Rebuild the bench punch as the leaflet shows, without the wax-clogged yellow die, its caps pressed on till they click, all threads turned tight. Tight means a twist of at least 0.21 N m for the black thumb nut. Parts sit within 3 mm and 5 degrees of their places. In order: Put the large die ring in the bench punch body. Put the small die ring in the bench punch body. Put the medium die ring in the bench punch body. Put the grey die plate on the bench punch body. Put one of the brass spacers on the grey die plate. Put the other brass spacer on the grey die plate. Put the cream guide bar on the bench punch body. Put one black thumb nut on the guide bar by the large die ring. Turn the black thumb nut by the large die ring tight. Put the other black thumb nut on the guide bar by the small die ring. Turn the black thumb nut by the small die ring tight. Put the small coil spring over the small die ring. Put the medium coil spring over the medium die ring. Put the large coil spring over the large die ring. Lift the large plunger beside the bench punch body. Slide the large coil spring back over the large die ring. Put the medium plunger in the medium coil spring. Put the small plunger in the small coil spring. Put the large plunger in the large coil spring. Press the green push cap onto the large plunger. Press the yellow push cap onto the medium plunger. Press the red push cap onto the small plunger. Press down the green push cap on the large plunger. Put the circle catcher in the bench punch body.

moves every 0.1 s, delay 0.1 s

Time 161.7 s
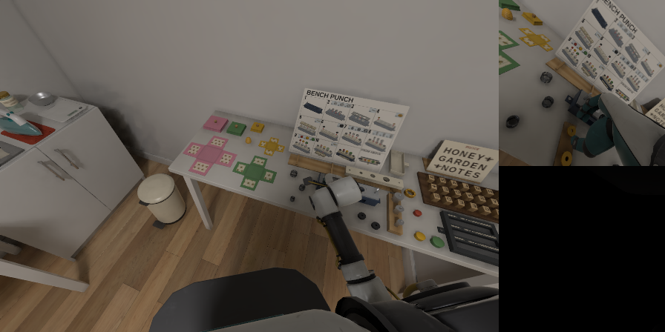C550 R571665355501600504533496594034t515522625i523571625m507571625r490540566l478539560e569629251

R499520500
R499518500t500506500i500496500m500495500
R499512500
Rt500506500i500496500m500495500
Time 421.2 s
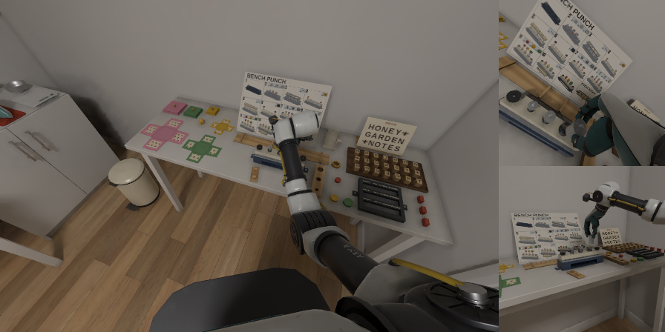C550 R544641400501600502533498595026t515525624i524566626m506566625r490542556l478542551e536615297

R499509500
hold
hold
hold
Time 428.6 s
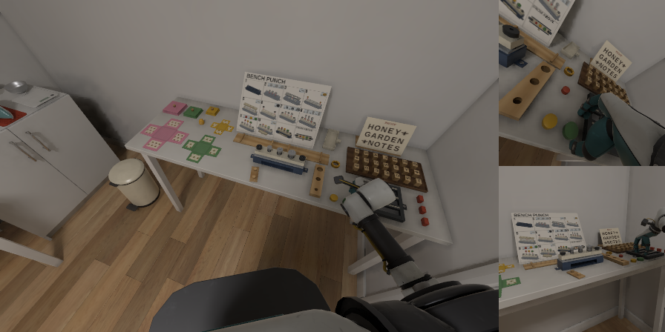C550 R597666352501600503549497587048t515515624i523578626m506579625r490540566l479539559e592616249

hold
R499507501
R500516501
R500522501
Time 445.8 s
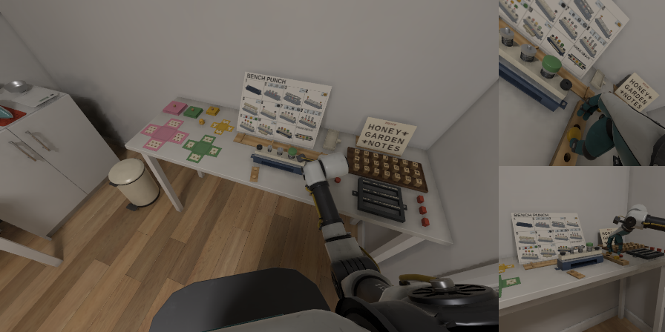C550 R569664377501600503533497594042t515518624i524575625m506575625r490540566l479539560e559627273

R503516495
R500514497t500506500i500495500m500495500
R499508499
R499503500i500495500m500495500
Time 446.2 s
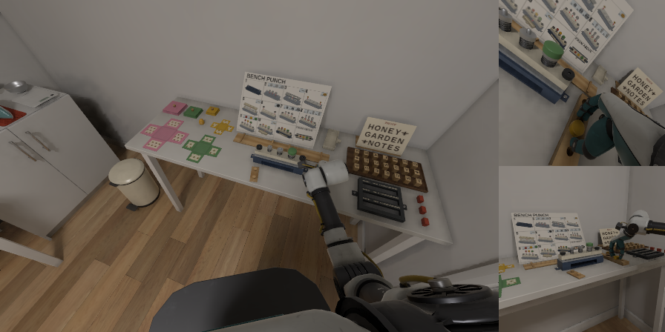C550 R570670375501600503533497594037t515521624i524573625m506573625r490540566l479539560e560628271

Rt500504500i500495500m500495500
Rt500504500i500495500m500495500
Rt500504500i500495500m500495500
Rt500505500i500495500m500495500
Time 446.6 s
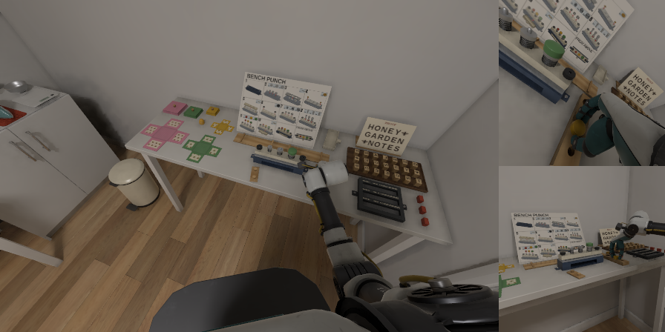C550 R570670376501600503533497594028t515523625i524566625m506567625r490540566l479539560e560628271

Rt500501500i500495500m500495500
Rt500505499i499499499m500499499
Rt501513497i499496499m500496498r500500498l500501498
Rt502521495i498493498m500493497r500500497l500500497
Rt502522494i499491498m499492497r500500497l501500497
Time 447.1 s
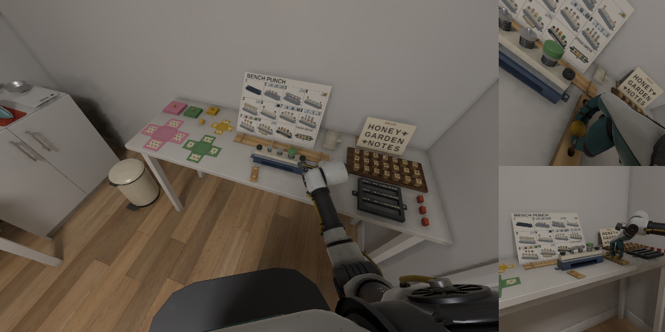C550 R570670376501600503533497594025t515524624i524564625m506564625r490540566l479539560e560628271

Rt502521494i498490497m499490496r500500497l501500497
Rr500500497
Rr500500497l500500498
Rt501520494r500500497l500500498
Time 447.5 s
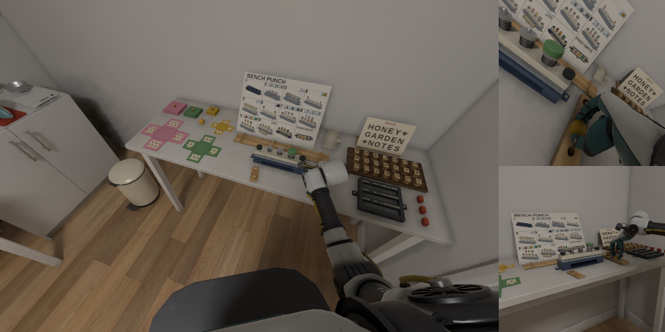C550 R570670376501600503533497594023t515526624i523564626m506564625r490540562l479539556e560628271

R499495499
R499485500r500501497l500501498
R495471504
R487457509
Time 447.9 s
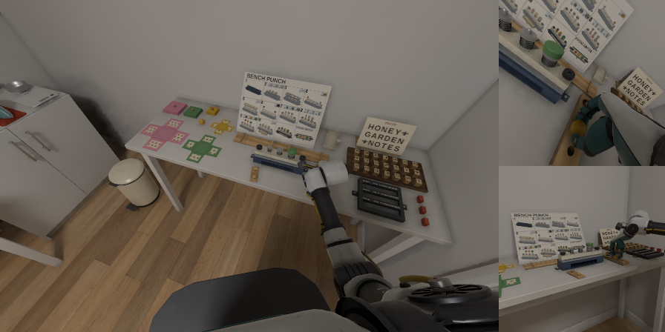C550 R570669375501600503533497594023t515526624i523564626m506564625r490540559l479539553e560628271

R477454516r500501499l500501499
R468457524
R462464529
R459469532r499501499l500501499
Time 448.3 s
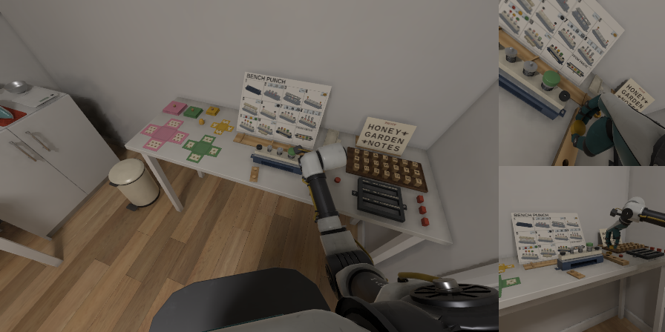C550 R563654381501600503533496594023t515526624i523564626m506564625r490541557l478541552e554626278

R458471532
R458472532
R457474532
R456478533
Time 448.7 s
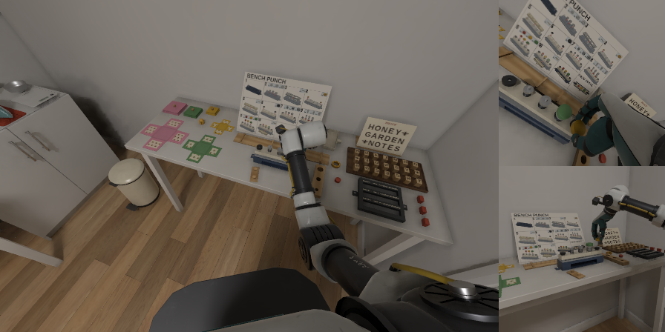C550 R548643393501600503533497594023t515526624i523564626m506564625r490542556l478542551e539620292

R460491530
R469510523
R481523514
R491524506t500520494i499489496r500501499
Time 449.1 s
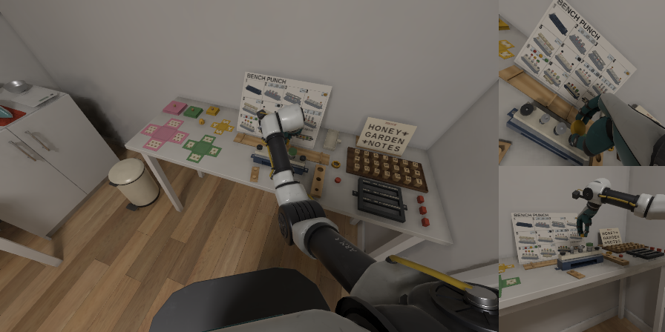C550 R534640404501600503533497594023t515526624i523564626m506564625r490542556l478542551e528610302

R497516501
R499508498
hold
hold
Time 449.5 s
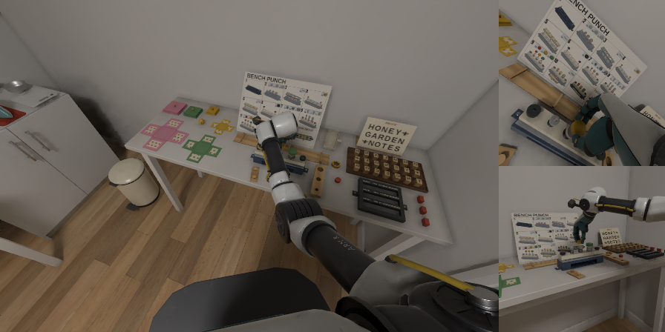C550 R531647406501600503533497594023t514526624i524563625m506564625r490543556l478542551e527610302

R499499499
hold
hold
hold
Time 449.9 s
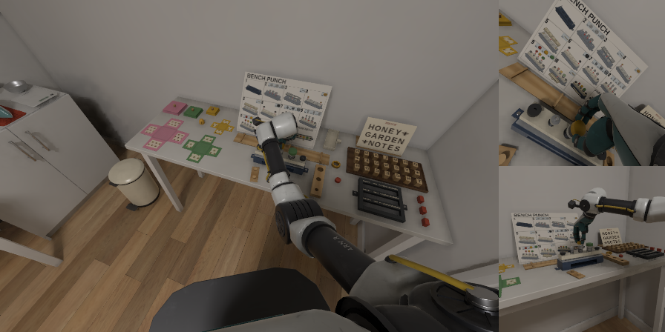C550 R531648406501600503533497594023t513526624i524563625m506564625r490543556l478542551e527610302

hold
hold
R500498498
R500497498t503520494i498490497
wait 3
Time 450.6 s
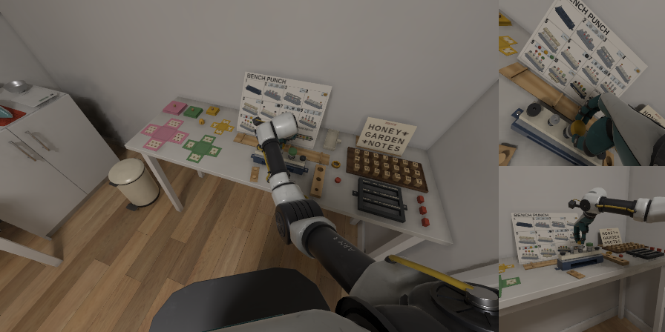C550 R532648406501600503533497594023t514526624i524563625m506564625r490543556l478542551e527610301

R499500499500500499500
R498502499
R498503499499500499500
R499502499
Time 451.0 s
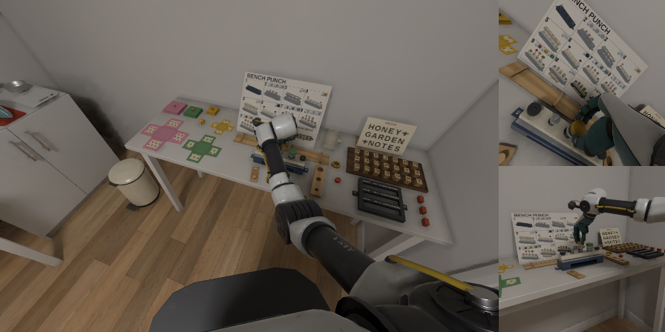C550 R531649406502600503533497594023t514526624i524564625m506564625r490543556l478542551e527610301

R500501499
R500502498
R499502498
R499502498
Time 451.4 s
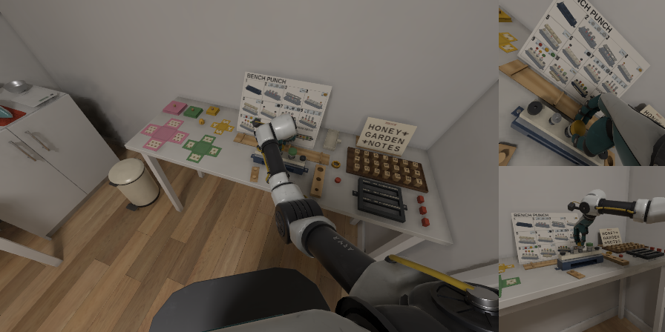C550 R531650405502600502533497594023t514526624i524564625m506564625r490543556l478542551e527610302

hold
hold
hold
R499502499t502524493i498487496m500488495
R499506499t504537485i497481493m500482491r500500501
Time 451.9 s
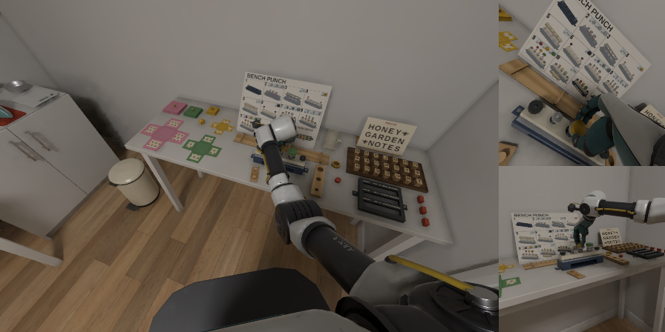C550 R531651405502600502533497594023t514526624i524564625m506564625r490543556l478542551e527610301

R499508499t505540483i497479492m499480491
R500510498t505541482m499480491
R500510498
R500508498r500500499
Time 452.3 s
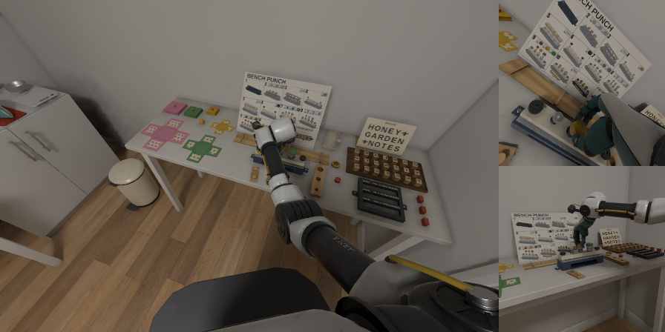C550 R531652406502600503533496594021t514526624i524562625m504563624r490543556l478542551e527610302

R499503498
R499499498
R499495498
R499492498
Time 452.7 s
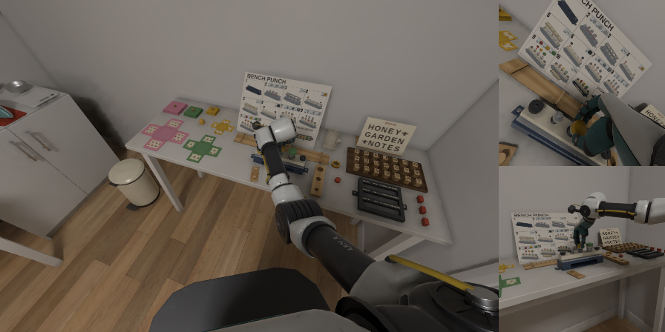C550 R531652406502600503533497594021t514526624i524562625m506563625r490543556l478542551e527610302

R499491498
hold
hold
hold
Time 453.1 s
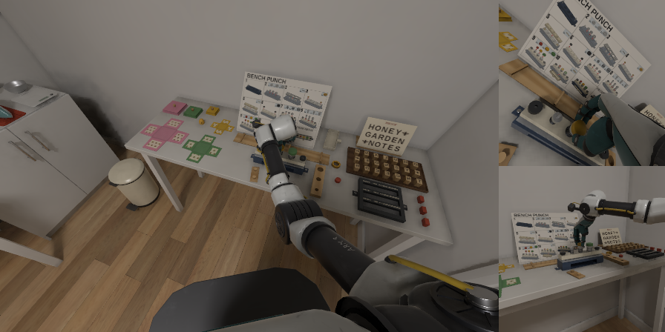C550 R531650405502600502533497594021t514526624i524562625m506564625r490543556l478542551e527610301

hold
hold
R500498499
R500499499
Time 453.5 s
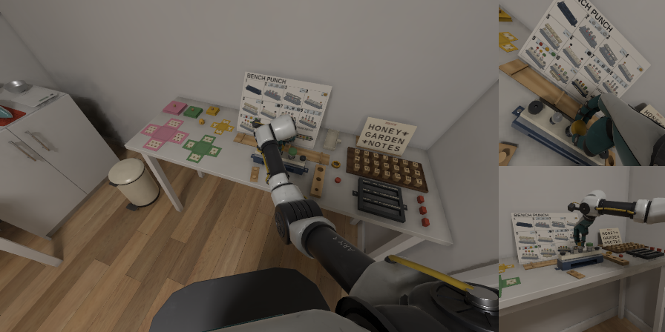C550 R531650405502600502533497594021t514526624i524562625m506564625r490543556l478542551e527610301

R500501499
R499503499t504528490i497487495m499486494
R499502499t501507499i499497499m500497499
Rt500499500i500501500m500501500
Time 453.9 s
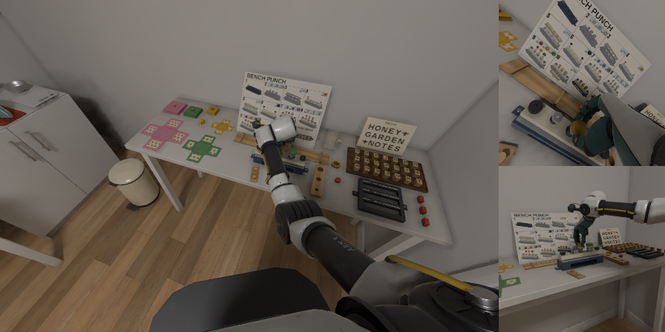C550 R531651405502600502533497594022t514526624i524562625m506564625r490543556l478542551e527610301

Rt499497500i501503500m501504500
Rt500495499i500507500m500506500r500500501l500500501
Rt500495500i500509500m500508500r500500503l500498504
R500495499t501497500r500499504l500499503
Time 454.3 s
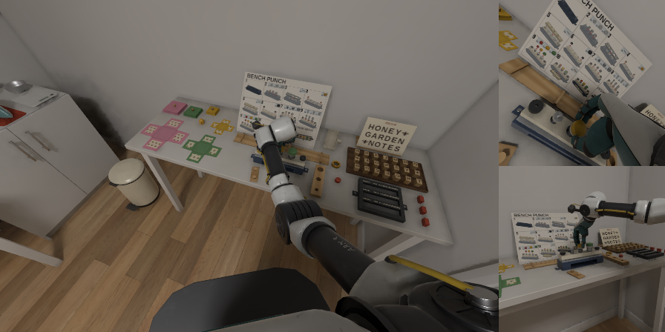C550 R531652405502600502533497594030t514522624i524566625m506568625r490543556l478542551e527610301

R500487499t501500500i500503500m500502500r500498506l501498505
R505477497r500499504l501500503
R517471491r500501503l500500503
R532474484t500501500r500500502l500500502
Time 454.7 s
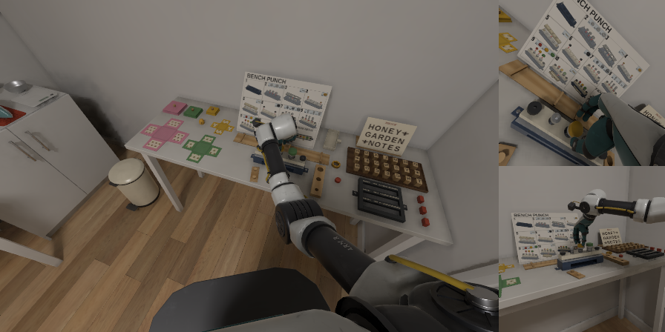C550 R532648405502600502533497594038t515520624i524573625m506573626r490541562l478540556e527610301

R544488480r500500502
R550502478
R553512477500500500500r500500502l501500501
R553514476501500500500r500499501
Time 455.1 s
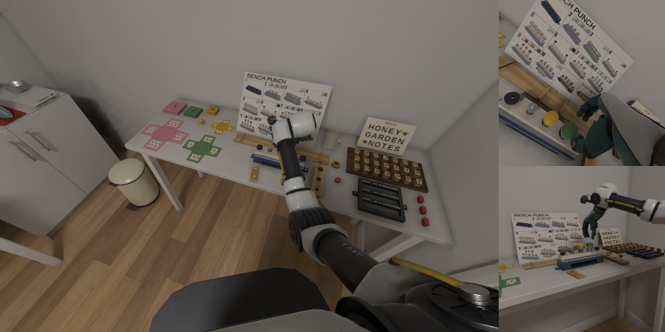C550 R547643399502600502533497594037t515521624i524573625m506572625r490541564l478540558e537615298

R552514476r500499501
R551514476l500499501
R551514477
R551514477
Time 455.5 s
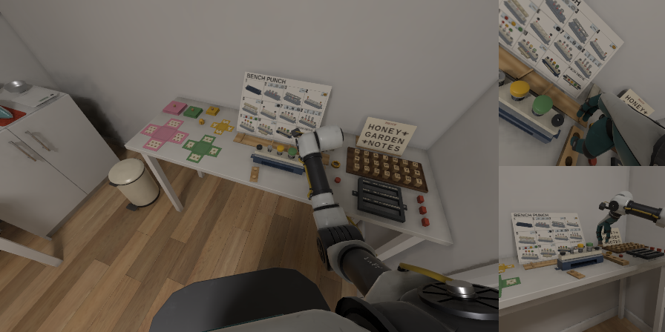C550 R566649391502600503533496594037t515521624i524573625m506572625r490540566l479539559e554621289

R553515477500500501500
R549516478
R544522480
R532525485
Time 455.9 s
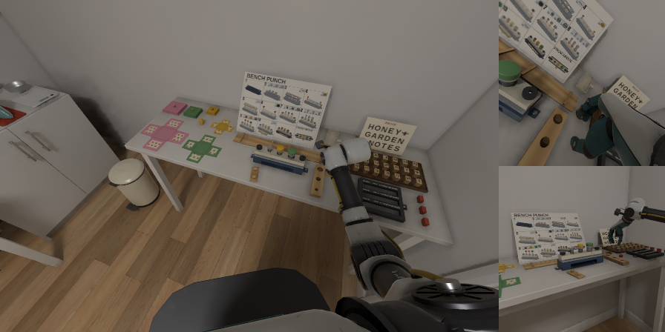C550 R586655383501600503533497594037t515521624i524573625m506572625r490540566l479539560e572620279

R518524491
R506518496
R500511498
R499504500
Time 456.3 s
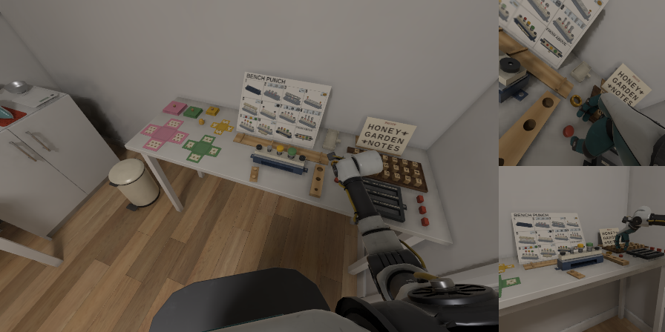C550 R595665380501600503533497594037t515521624i524573625m506572625r490540566l479539560e578619275

hold
hold
R499498499
hold
hold
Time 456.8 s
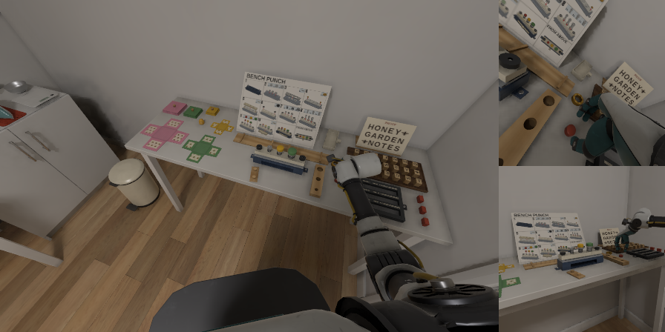C550 R595666380501600503533497594037t515521624i524573625m506572625r490540566l479539560e577620275

R499507500
R499516500
R499523500
R500521500t500504500i500495500m500495500
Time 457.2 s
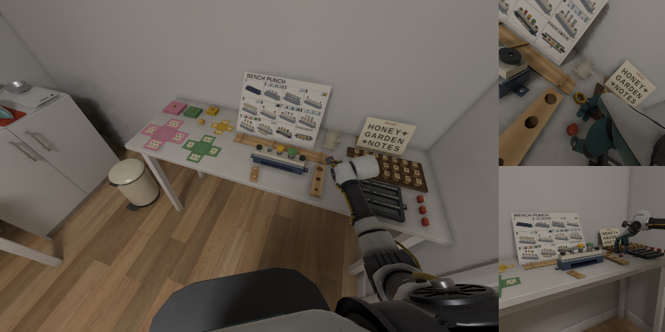C550 R595670380501600503533497594037t515521624i524573625m506572625r490540566l479539560e576620275

R500512499
R499504499t500504500i500495500m500495500
Rt500504500i500495500m500495500
Ri500495500m500495500
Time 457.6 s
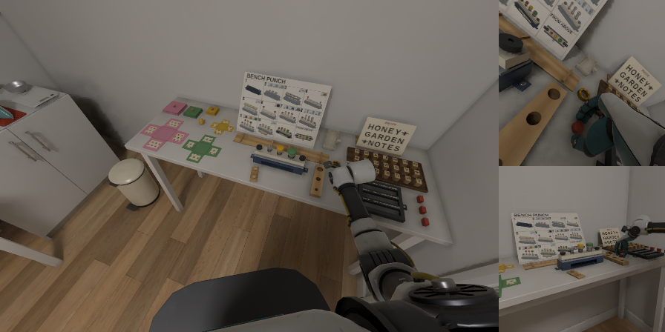C550 R595675380501600503533497594028t515524624i524567625m506567626r490540566l479539560e574621276

Rt500504500i500495500m500494500
Rt500504500i500495500m500494500
Rt500504500i500495500m500494500
Rt500499500i499497500m500500499
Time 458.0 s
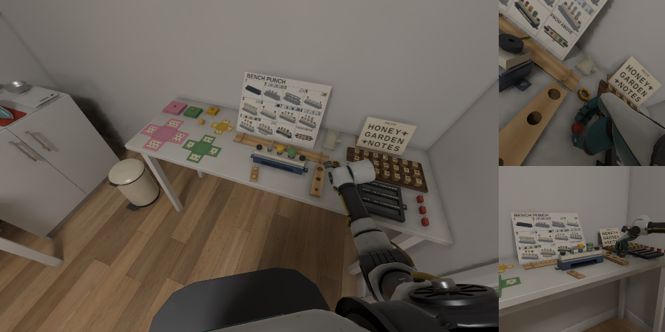C550 R595675380501600503533497594020t515527625i524562626m506561626r490540566l479539560e574621276

Rt501508498i499497499m500496498r500500499l500501499
Rt501516495i498495497m500493496r500500497l501500497
Rt502522493i498492497m500490496l501500497
Rr500500497l501501497
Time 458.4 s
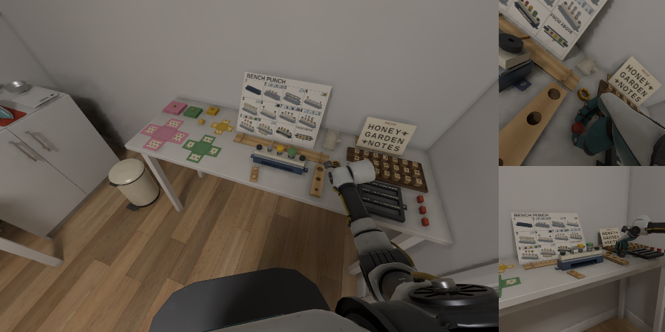C550 R595675380501600503533497594017t515528624i524561625m506560625r490540564l479539558e574621276

Ri499491497r500500497l501501497
Ri499490497
Rr500500497l500500498
hold
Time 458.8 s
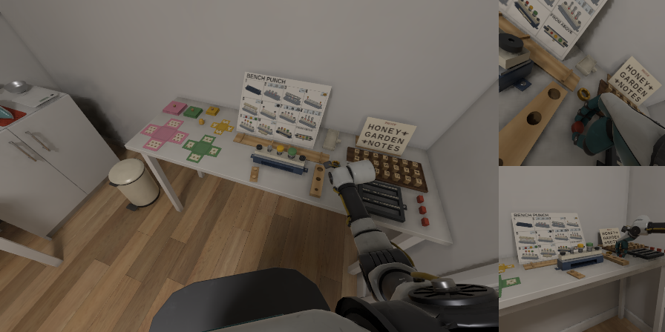C550 R595675380501600503533497594017t515529624i524561625m507560625r490540561l479540555e574621276

Rr500501497l500500498
R499497499
R498487500
R496475501r499501498l500501499
R485461506
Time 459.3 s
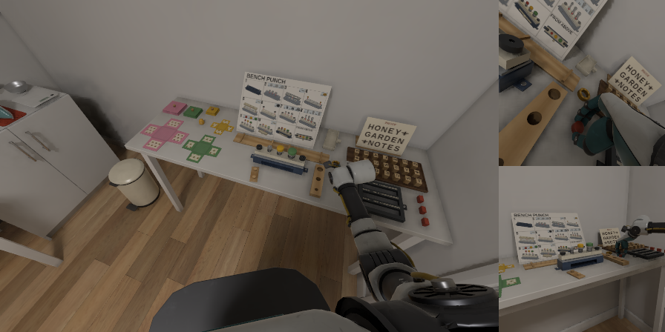C550 R595674380501600503533497594017t515529624i524561625m507560625r490541558l479540552e574621276

R472455510
R458458516r500502499l500501499
R450465519
R445472521
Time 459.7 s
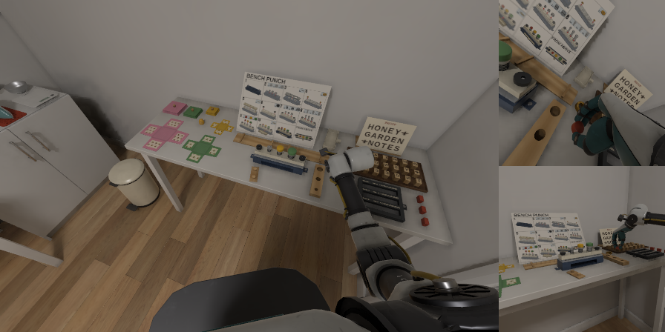C550 R586659383501600504533496594017t515529624i524561625m507560625r490542556l478541551e571621279

R443474522
R444475522
R444475522
R444474522
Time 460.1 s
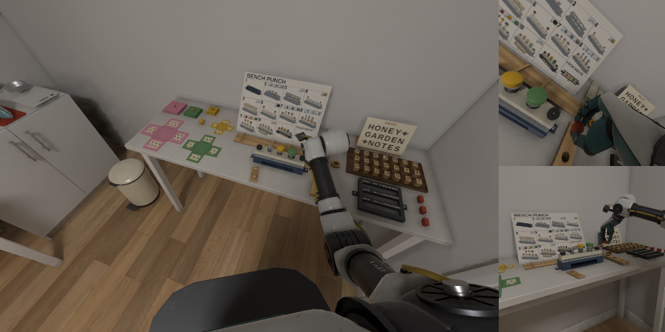C550 R566650391501600503533497594017t515529624i524561625m507560625r490543556l478542551e554621288

R443475522
R443475521
R443476521
R443479521
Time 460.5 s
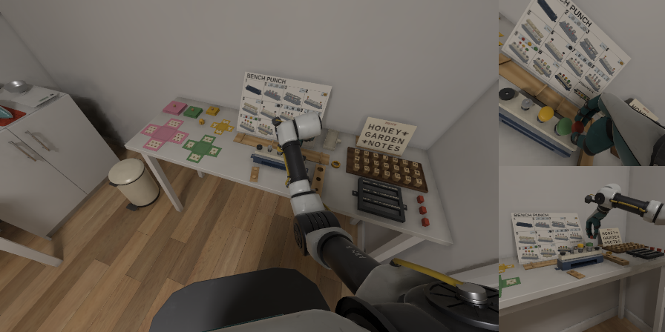C550 R545641399501600503533497594017t515529624i524561625m507560625r490543556l478542551e536615298

R444486521
R453504517501500500500
R466522512
R481531506
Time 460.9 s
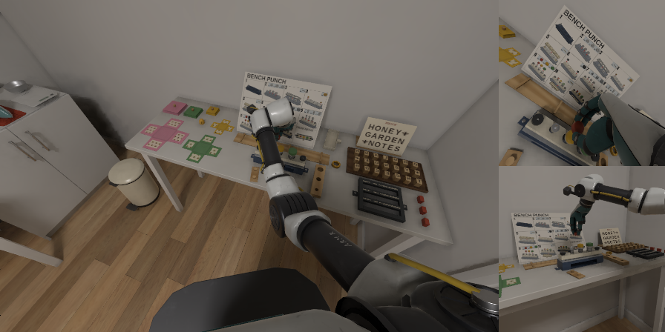C550 R525637407501600503533497594017t515529624i524561625m507560625r490543556l478542551e523605304

R492526502
R498515499
R500507498
R499501499
